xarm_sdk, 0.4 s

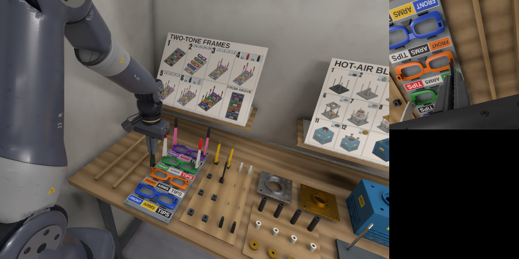R 404 -208 111, 1 0 -100, 56 83 0, 4. Camera -154 -221 568, 81 -19 -55, -18 -98 8
arm.set_servo_cartesian([404.3, -208.3, 110.7, -180.0, 0.4, 146.0])
arm.set_gripper_position(34)

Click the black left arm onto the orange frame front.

arm.set_servo_cartesian([404.9, -208.6, 104.9, -180.0, 0.4, 146.0])
arm.set_gripper_position(0)
